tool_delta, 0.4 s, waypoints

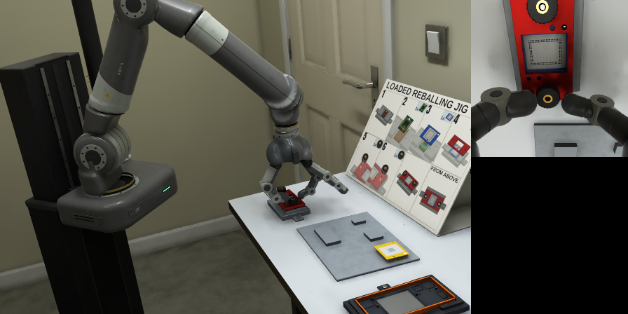R 75 596 1224, 0 100 0, 98 0 19, 23, tips 0 -24 158, 30 121 160, 0 22 160, -30 125 157. Base. Camera 644, -4 35 93, 99 13 0

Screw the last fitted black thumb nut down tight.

R502499500500500401501t500500499i500504497m500501501r500500500 B500500500
